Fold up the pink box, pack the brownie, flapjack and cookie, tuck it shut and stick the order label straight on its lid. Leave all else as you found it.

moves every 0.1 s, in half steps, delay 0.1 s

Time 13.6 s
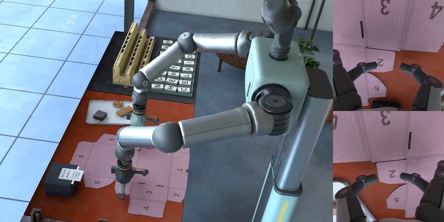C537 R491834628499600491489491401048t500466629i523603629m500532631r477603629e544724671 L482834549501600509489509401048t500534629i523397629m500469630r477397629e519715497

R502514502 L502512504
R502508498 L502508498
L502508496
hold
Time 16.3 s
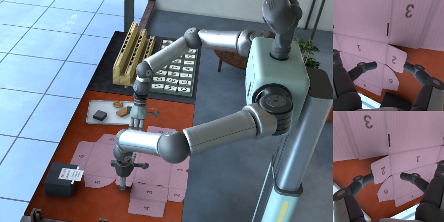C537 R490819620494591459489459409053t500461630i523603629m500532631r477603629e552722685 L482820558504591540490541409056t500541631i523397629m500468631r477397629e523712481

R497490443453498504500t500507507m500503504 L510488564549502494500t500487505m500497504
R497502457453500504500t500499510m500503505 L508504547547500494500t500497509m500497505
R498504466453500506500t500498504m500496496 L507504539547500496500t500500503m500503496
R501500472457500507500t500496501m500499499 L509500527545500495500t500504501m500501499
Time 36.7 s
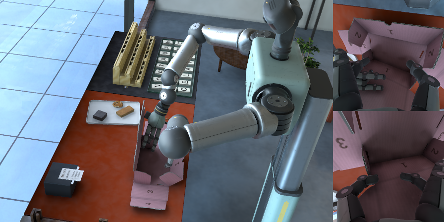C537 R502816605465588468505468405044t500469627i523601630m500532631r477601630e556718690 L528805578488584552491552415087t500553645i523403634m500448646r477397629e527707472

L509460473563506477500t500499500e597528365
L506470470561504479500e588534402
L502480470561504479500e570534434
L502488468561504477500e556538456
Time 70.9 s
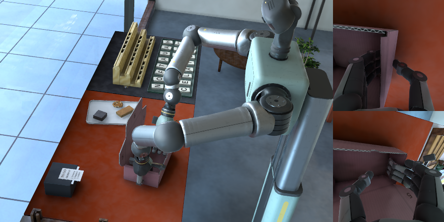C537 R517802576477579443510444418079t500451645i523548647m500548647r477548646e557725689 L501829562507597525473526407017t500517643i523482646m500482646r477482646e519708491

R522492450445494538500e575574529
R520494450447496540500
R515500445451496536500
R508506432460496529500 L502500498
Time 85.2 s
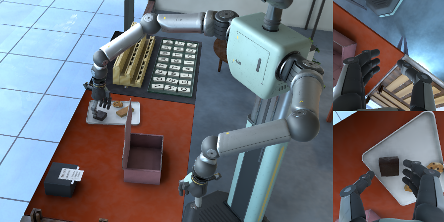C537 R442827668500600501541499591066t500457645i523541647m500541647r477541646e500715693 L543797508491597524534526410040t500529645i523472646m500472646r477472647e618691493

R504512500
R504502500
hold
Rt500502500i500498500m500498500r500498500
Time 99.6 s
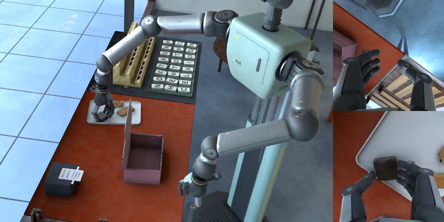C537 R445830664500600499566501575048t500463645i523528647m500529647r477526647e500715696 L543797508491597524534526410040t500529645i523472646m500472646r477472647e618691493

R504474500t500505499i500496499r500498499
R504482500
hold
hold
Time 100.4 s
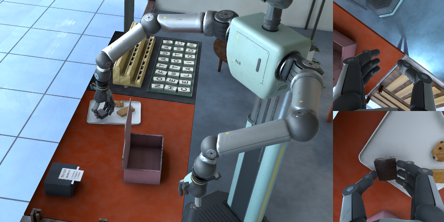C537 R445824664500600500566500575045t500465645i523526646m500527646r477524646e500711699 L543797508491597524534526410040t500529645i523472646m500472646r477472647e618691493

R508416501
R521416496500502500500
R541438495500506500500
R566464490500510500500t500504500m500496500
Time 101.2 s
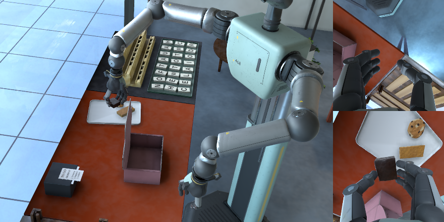C537 R466805661498600500575502567043t500466645i523525646m500527647r477524646e508702718 L543797508491597524534526410040t500529645i523472646m500472646r477472647e618691493

R599500484498516502500t500505499i500497500
R597498484498516500500
R601498484500516500500
R598498486500516502500
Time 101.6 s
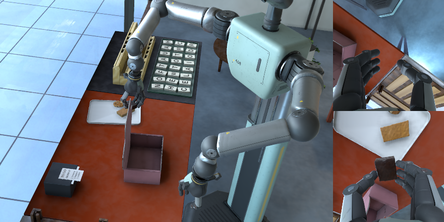C537 R490805658496600499583504556042t500467645i523525646m500526647r477522646e511703724 L543797508491597524534526410040t500529645i523472646m500472646r477472647e618691493

R595498483498516502500
R589498479498518502500
R575498467500518502500i500497499m500495499r500499500e476502465
R543498443500516502500
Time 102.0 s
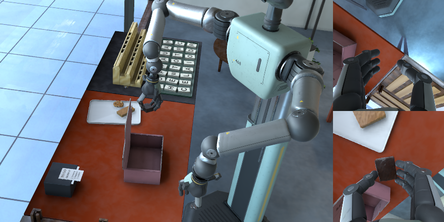C537 R509804653494600499589506544041t500467644i523524646m500526647r477522646e510705722 L543797508491597524534526410040t500529645i523472646m500472646r477472647e618691493

R514498421500516502500
R497500409498516500500
R490498404498516500500e458490394
R488496402498516502500e463482389
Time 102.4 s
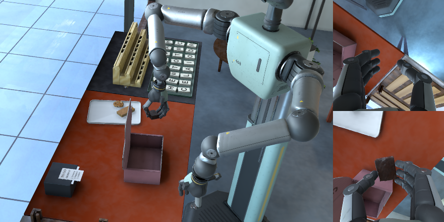C537 R510805637494600499594506535040t500467644i523524646m500525647r477521646e501705702 L543797508491597524534526410040t500529645i523472646m500472646r477472647e618691493

R488496404500516504500e471482390
R488496404500516504500e479480389
R487496406498516504500e490490396
R486496404498516502500e498504403
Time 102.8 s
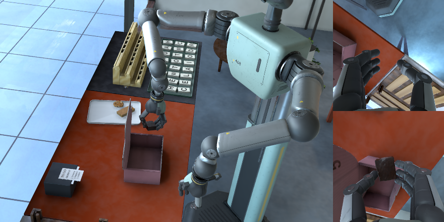C537 R507804616491600500597509523040t500467644i523523646m500525647r477521646e496701678 L543797508491597524534526410040t500529645i523472646m500472646r477472647e618691493

R487498408498516502500e503508406
R488498404498516504500e507504406
R488498404498516504500
R486494404498516504500
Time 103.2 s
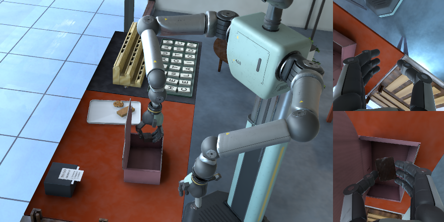C537 R504805595490599500599510511040t500467644i523523646m500525647r477521646e498703658 L543797508491597524534526410040t500529645i523472646m500472646r477472647e619691493

R487496406498516502500
R487498406498516502500
R488498414500516504500
R494496447
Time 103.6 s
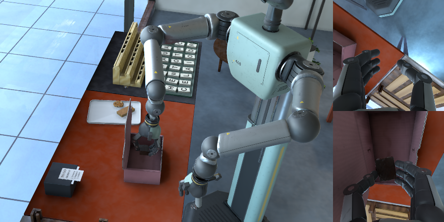C537 R501804573489599501599511499040t500467644i523523646m500525647r477521646e505705638 L544797508491597524534526410040t500529645i523472646m500472646r477472647e619691493

R498496484498504502500
hold
hold
hold
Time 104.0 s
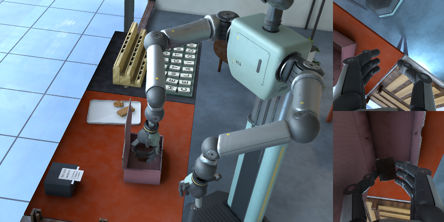C537 R501804569488599501599512495040t500467644i523523646m500525647r477521646e505705637 L544797508491597524534526410040t500529645i523472646m500472646r477472647e619691493

hold
R502498502
R502500504
hold
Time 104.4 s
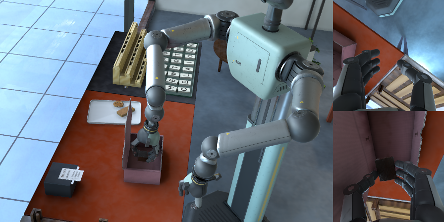C537 R501804569488599501599512495040t500467644i523523646m500525647r477521646e505705637 L544797508491597524534526410040t500529645i523472646m500472646r477472647e619691493

hold
hold
hold
R499508510
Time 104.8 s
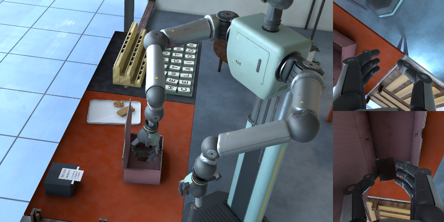C537 R501804569488599500599512495040t500467644i523523646m500525647r477521646e505705637 L544797508491597524534526410040t500529645i523472646m500472646r477472647e619691493

R498522516m500497500
R496554514500500496500
R495582507501500494500i500499500
R496592503499500494500
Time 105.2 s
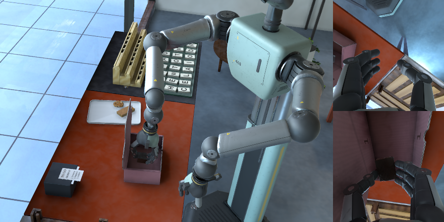C537 R500816571490600501599510495040t500467644i523523646m500525647r477521646e506712637 L544797508491597524534526410040t500529645i523472646m500472646r477472647e619691493

R496586503498500496500t500503500
R498560504498500498500
R500534504t500502500
R500514504t500501500i500499500m500499500
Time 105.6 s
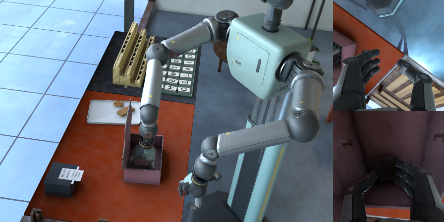C537 R499829571493600501600507495040t500467645i523524646m500525647r477521646e509720635 L543797508491597524534526410040t500529645i523472646m500472646r477472647e619691493

Rt500500499i500501500m500501500
Rt500499500r500501500
Ri500502500m500501500r500502500
Rt500499500m500501500
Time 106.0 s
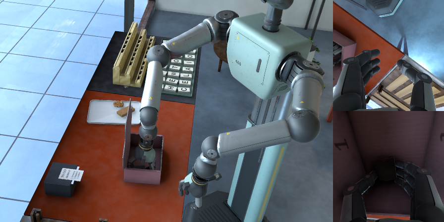C537 R499831571493600500600507495043t500466645i523524646m500527647r477522646e509721635 L544797508491597524534526410040t500529645i523472646m500472646r477472647e619691493

Rt500497500i500503500m500503500r500504500
Rt500493499i500509500m500508499r500509500
Rt500489500i500513500m500512499r500515501
Rt500493500
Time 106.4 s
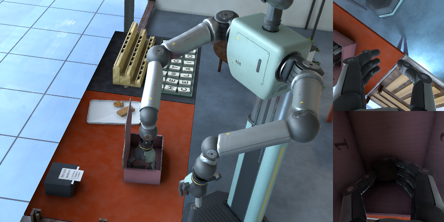C537 R499831571493600500600507495056t500460644i523533646m500534647r477531646e509721635 L544797508491597524534526410040t500529645i523472646m500472646r477472647e619691493

Rt500497500
Rt500501500m500502500
hold
Rt500503500r500501500
Rt500502500
hold
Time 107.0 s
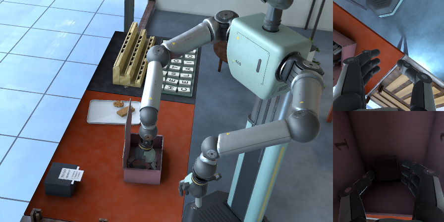C537 R499831571493600500600507495063t500459645i523538646m500539646r477539647e509721635 L544797508491597524534526410040t500529645i523472646m500472646r477472647e619691493

hold
R504480502e499484494
R504460502
R504436502500498504500
R506418503501500506500
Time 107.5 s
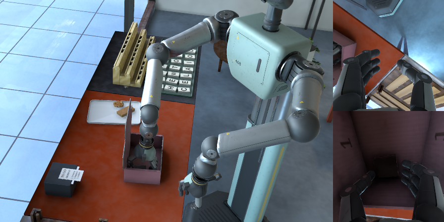C537 R499823571491600500600509496063t500459645i523538646m500539646r477539647e507715636 L543797508491597524534526410040t500529645i523472646m500472646r477472647e619691493

R508400503501500506500
R509400511500502504500t500502500i500498500m500498500r500498500e484440512
R514434552500508502500t500503500i500499500m500499500r500499500e477444542
R518476603500516498500t500512499i500494500m500494500r500494500e468466583
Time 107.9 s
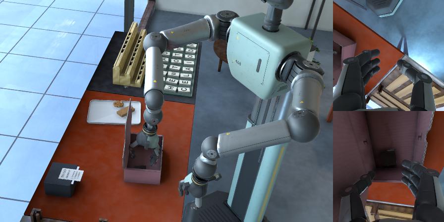C537 R501805572488599500599512494061t500459645i523538646m500539647r477538647e503703642 L544797508491597524534526410040t500529645i523472646m500472646r477472647e619691493

R519498627498520496500t500502500i500498500m500498500r500498500
R519502629498520496500t500508499i500495499m500495499r500495499
R519500627498520496500t500497501i500501500m500501500r500501500
R519500623498520496500m500501500
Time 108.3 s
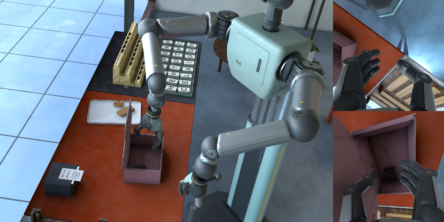C537 R504804599490599501597510480050t500466644i523534646m500534646r477534646e497702667 L543797508491597524534526410040t500529645i523472646m500472646r477472647e618691493

R521500623498520496500
R521500625500520496500t500498500e506494616
R519500625500520496500
R519500625498520496500
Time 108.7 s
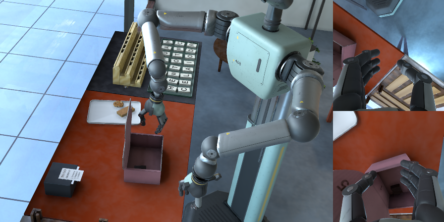C537 R508804626492600501594507466055t500463645i523536646m500536646r477536647e498701693 L544797508491597524534526410040t500529645i523472646m500472646r477472647e619692493

R517498623498520496500
R512500620500520496500
R487500609500520496500e555496607
R456500597500520498500e554490589
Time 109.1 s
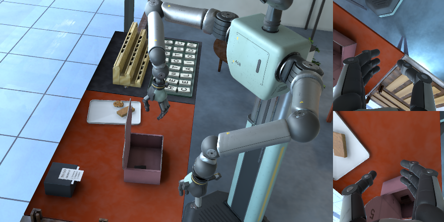C537 R510804652496600501587504452055t500462645i523536646m500536646r477536647e509702721 L543797508491597524534526410040t500529645i523472646m500472646r477472647e618691493

R426498582498520498500
R407500571498520496500
R397498570500520496500
R399500568500520498500
